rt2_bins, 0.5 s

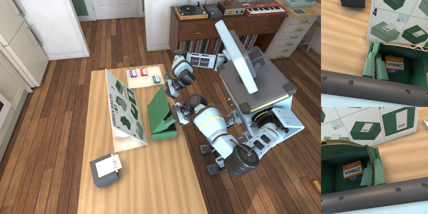R 573 -97 145, 71 -1 -70, -2 -100 0, 3. L 575 96 158, 71 -1 -70, 0 -100 1, 3. Base. Camera 708 574 933, -12 -60 -79, -98 18 1

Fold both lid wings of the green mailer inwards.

0 114 129 103 131 86 127 248 110 128 102 125 85 130 248 128 128 128
